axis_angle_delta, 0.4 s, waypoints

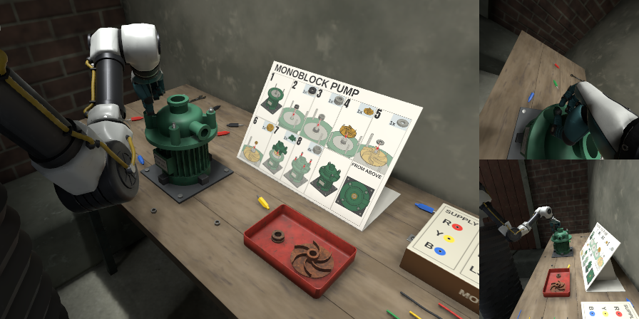R 506 -301 191, -2 -9 -100, 97 25 -4, 9, tips 17 30 106, 18 65 108, 6 44 74, -10 41 66, -21 39 60. Base. Camera -315 -439 592, 82 -9 -57, -12 -99 -1

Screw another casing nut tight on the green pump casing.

position: 0.0 0.0 0.0; rotation: 0.13 -0.18 0.97 0.1; gripper: 0.2; thumb: 0.0 0.5 0.0; index: 0.0 -0.5 0.0; middle: 0.0 0.0 0.0; ring: 0.0 0.0 0.0; little: 0.0 0.0 0.0
base: 0.0 0.0 0.0
